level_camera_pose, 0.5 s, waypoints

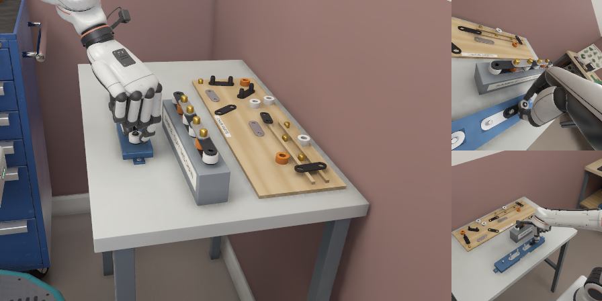R -153 496 893, -2 100 0, 83 2 -56, 11, tips 22 44 176, 22 89 178, 10 64 89, -14 61 80, -31 59 72. Base. Camera 1392, 4 51 86, 100 -8 0
R462624473498600500583502444011t500500500i500500500m500500500r500500500l500500500 B500500500

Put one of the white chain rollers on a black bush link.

R462624473498600500583502444015t500497500i500503500l501499500
